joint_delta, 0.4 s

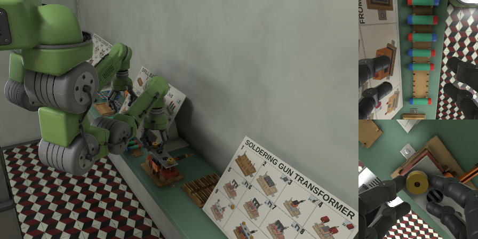R joints -36 -2 65 42 133 131 -152, 456 78 104, 0 0 -100, 78 -63 -1, 23, tips 19 -20 147, 18 19 147, -18 18 147, -18 -18 147. L joints 25 -14 66 67 105 165 79, 442 369 154, 0 0 -100, -100 1 0, 66, tips 18 41 146, 18 -41 146, -18 -41 146, -18 41 147. Torso joints 745. Base. Camera -46 -850 787, 49 74 -47, 85 -52 6

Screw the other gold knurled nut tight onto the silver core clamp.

R486513461533492514856480t500532482i500456471m500458473r500542474 L500503488507504496504501t500500500i500499500m500500500r500500500 T503 B500500500
